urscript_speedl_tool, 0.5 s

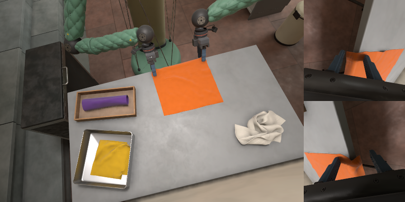R -76 838 502, 12 85 -52, -19 53 83, 75. L 203 831 570, 12 84 -52, 18 -54 -82, 48. Base. Camera 830, -9 93 35, 99 10 0

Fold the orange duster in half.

speedl(in_tool([0.001, 0.000, -0.083, 0.00, 0.00, 0.00]), a=5) # right
rq_move(82) # right
speedl(in_tool([0.001, 0.000, -0.042, 0.02, 0.00, 0.00]), a=5) # left
rq_move(126) # left
set_base([0.000, 0.000, 0.000])
